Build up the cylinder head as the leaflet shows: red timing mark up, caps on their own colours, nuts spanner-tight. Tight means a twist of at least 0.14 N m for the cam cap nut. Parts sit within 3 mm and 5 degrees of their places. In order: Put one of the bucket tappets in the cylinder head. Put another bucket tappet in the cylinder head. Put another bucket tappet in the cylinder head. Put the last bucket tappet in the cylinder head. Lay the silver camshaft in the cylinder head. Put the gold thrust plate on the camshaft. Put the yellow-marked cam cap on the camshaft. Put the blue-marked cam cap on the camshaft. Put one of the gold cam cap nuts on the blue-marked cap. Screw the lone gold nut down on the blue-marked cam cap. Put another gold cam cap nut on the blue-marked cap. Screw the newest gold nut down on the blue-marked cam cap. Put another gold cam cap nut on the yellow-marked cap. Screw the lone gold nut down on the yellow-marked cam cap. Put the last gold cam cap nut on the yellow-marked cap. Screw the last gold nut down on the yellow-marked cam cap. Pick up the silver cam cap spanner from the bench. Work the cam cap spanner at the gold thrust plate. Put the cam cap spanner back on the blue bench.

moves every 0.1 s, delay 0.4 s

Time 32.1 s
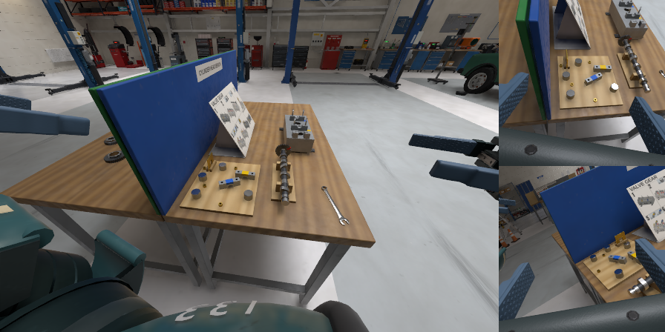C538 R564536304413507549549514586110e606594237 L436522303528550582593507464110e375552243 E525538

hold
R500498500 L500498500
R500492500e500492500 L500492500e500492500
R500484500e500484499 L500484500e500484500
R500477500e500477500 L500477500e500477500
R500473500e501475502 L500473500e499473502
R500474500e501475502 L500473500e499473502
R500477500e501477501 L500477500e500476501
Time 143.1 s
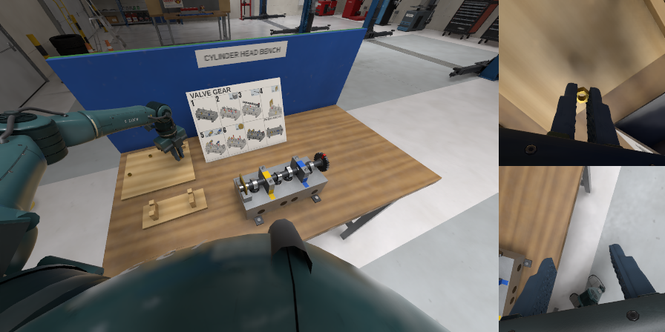C549 R618549300520595524577500436059e636539231 L425627373500600500553500585012e400550307 E510549

L550480485
L552487485500499500500
L553491484
L554494484499499500500
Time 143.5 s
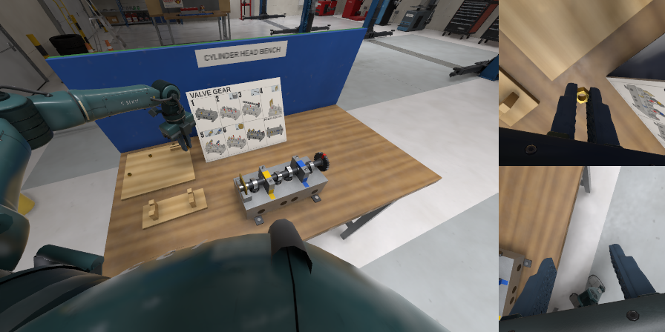C549 R618549300520595524577500436059e635539231 L440610369500600500551500586012e399541308 E510549

L554495484499498500500
L554495484
L554495484500499499500
L554494484500499499500e537494512
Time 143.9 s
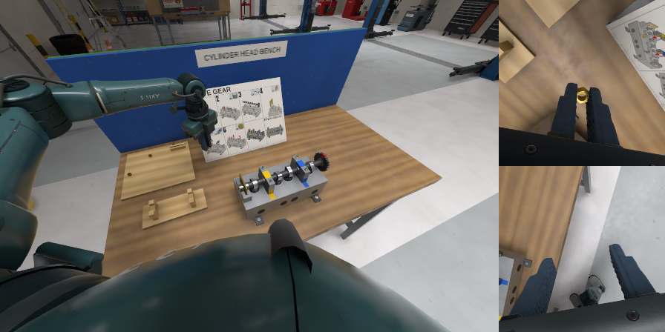C549 R618549300520595524577500436059e635539231 L462605363500600500550500586012e406538313 E510549

L553494484e537496510
L554494484500499500500e540498508
L554496484500498500500e542500506
L554494484e546496504
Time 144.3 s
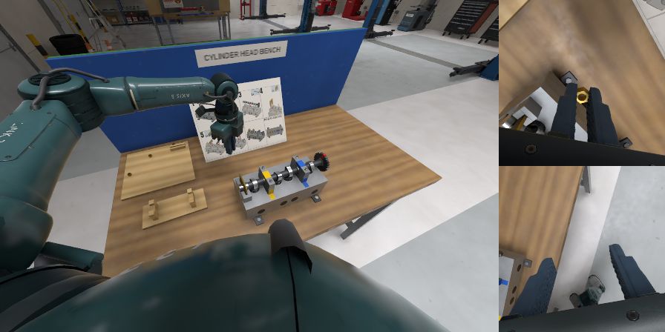C549 R618549300520595524577500436059e635539231 L485602357500600500548500588012e419538319 E510549

L553494484e545498501
L553494484500499499500
L553495484
L553496484500499500500
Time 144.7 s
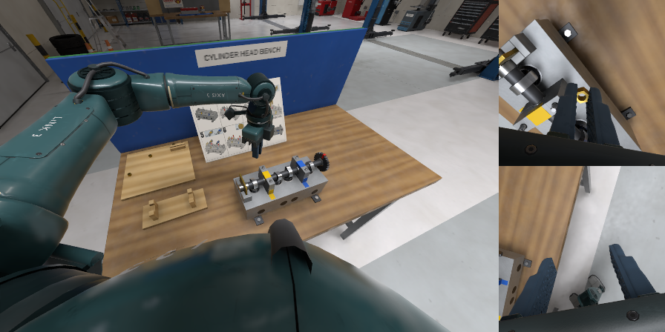C549 R618549300520595524577500436059e635539231 L507600350500600500546500589012e437537322 E510549

L549499485
L542502487
L527509492
L513515497
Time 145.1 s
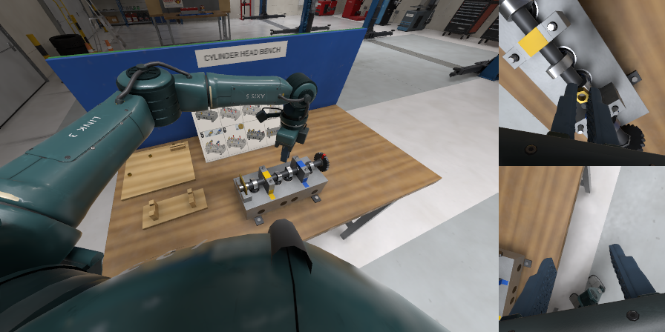C549 R618549300520595524577500436059e636539231 L530598344500600500545500589012e456536322 E510549

L504512500
L501505500
hold
hold
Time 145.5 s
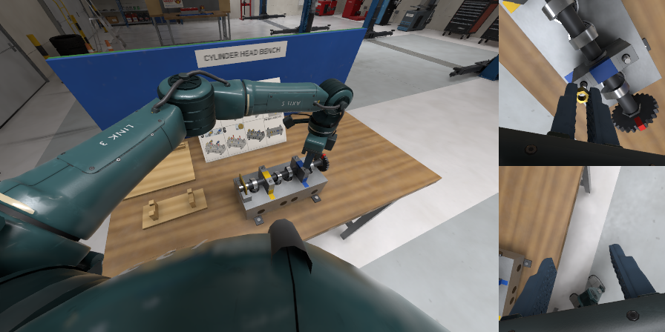C549 R618549300520595524577500436059e635539231 L545600340500600500545500589012e474538318 E510549

L499501500
L500503500
L500505501501499500500
L500506501
L500506500
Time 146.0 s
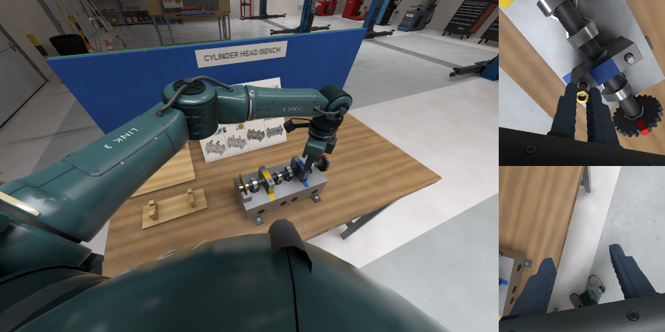C549 R618549300520595524577500436059e635539231 L546602340500600500545500589012e475540317 E510549

L500506500
hold
L500500500
hold
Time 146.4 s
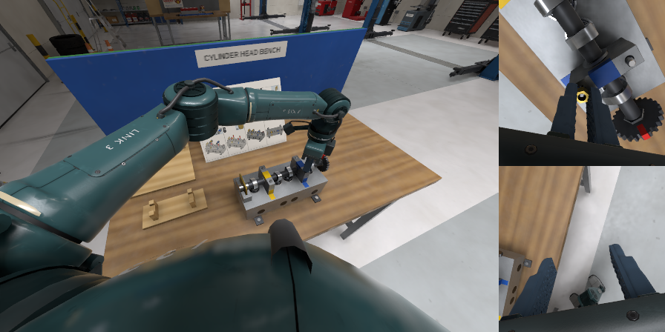C549 R618549300520595524577500436059e635539231 L545604340500600501544499590012e475540317 E510549

hold
hold
hold
hold
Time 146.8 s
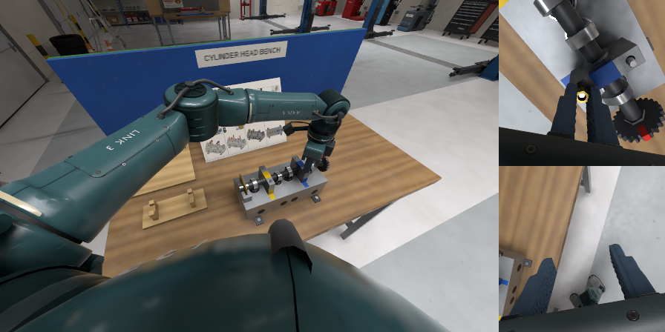C549 R618549300520595524577500436059e635539231 L546605340500600501544499590012e475541317 E510549

L499500500500523500500
L499500500500547500500
L499500500500557500500
L499500500501558500500
L499500500501558500500
L499500500501558500500
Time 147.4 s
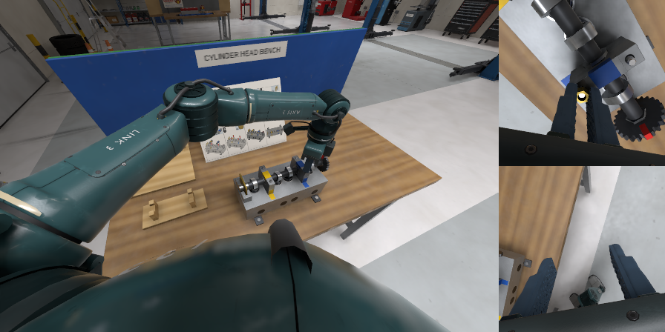C549 R618549300520595524577500436059e635539231 L546605340500600501554499584012e475541317 E510549

L499500500501559500500
L499500500501558500500
L499500500500558500500
L499500500500558500500
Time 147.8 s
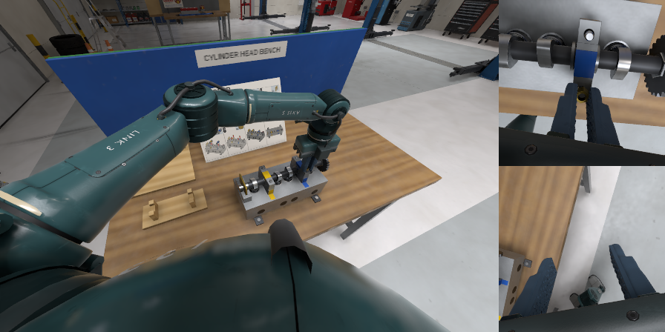C549 R618549300520595524577500436059e635539231 L545605340500600500599500516012e475541317 E510549

L499500500501559500500
L499500500500559500500
L499500500500558500500
L499500500500558500500
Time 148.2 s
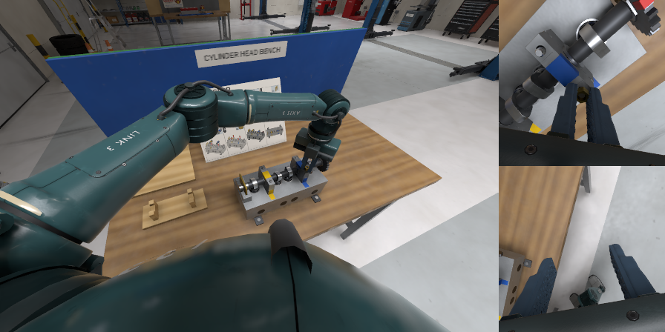C549 R618549300520595524577500436059e635539231 L545605340500600501578501438012e475542317 E510549

L499500500500558500500
L500500500501558500500
L500500500501558500500
L500500500500558500500
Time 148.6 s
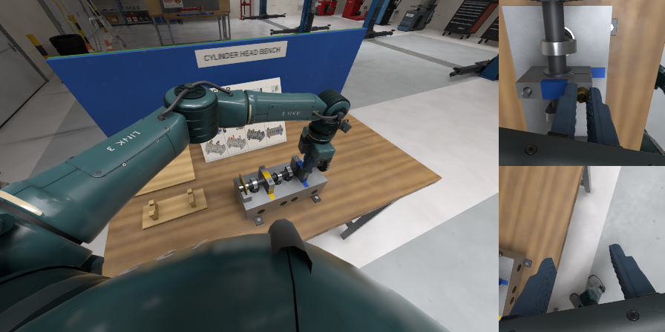C549 R618549300520595524577500436059e635539231 L545605340500600501505501400012e475542317 E510549

L500500500500559500500
L500500500500559500500
L499500500500558500500
L500500500501558500500
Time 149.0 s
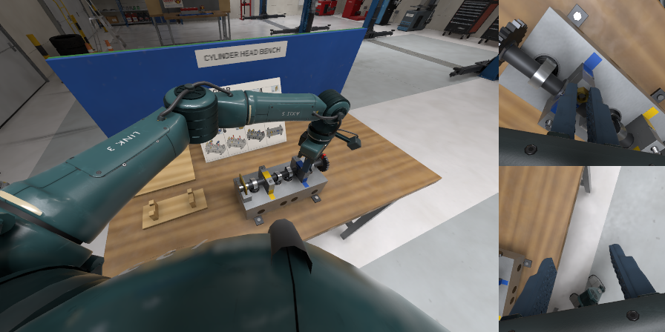C549 R618549300520595524577500436059e635539231 L545605340500600501429501429012e475542317 E510549

L500500500501559500500
L500500500500555500500
L499500500500535500500
hold
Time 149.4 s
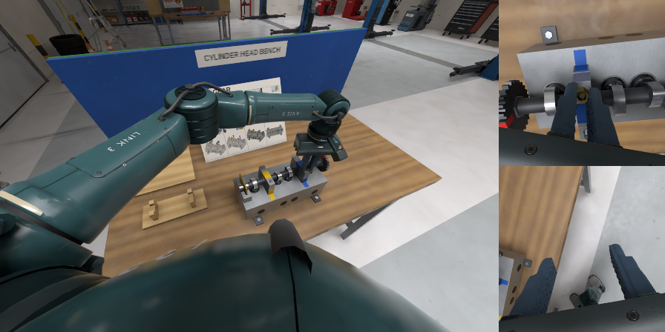C549 R618549300520595524577500436059e635539231 L545605340500600501400500506012e475542317 E510549

hold
hold
L499500500500500500510
L499500500500500500509
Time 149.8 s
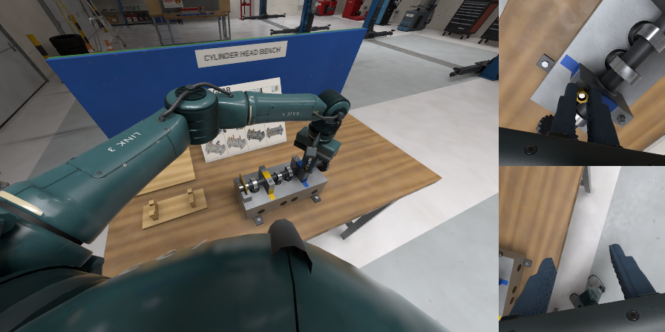C549 R618549300520595524577500436059e635539231 L546605340500600501429499570012e475542317 E510549

L500500500
hold
L501500500500487500500
L500500500500463500500
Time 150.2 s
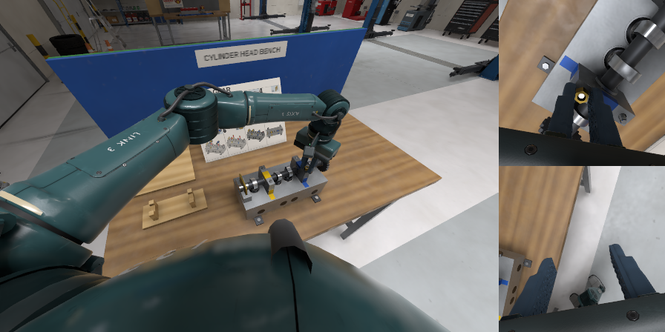C549 R618549300520595524577500436059e635539231 L545605340500600501430499572020e475542317 E510549

L500500500500446500500
L500500500500440500500
L500500500500440500500
L500500500499440500500
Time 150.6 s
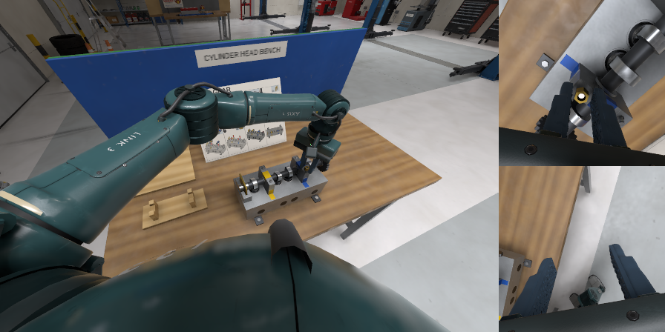C549 R618549300520595524577500436059e635539231 L545605340500600501421500562021e475542317 E510549

L500500500499440500500
L500500500500439500500
L500500500500439500500
L500500500500439500500
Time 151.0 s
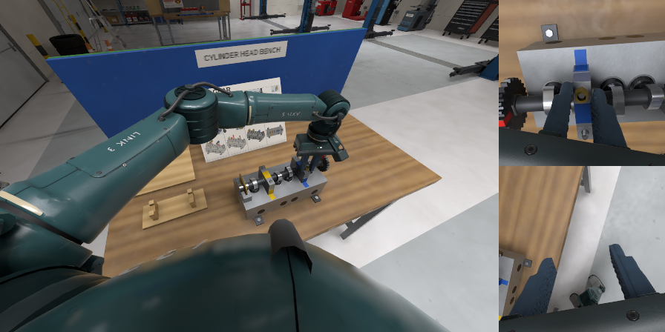C549 R618549300520595524577500436059e635539231 L545605340500600501402500481021e475542317 E510549

L500500500500439500500
L500500500500440500500
L500500500500440500500
L500500500500440500500
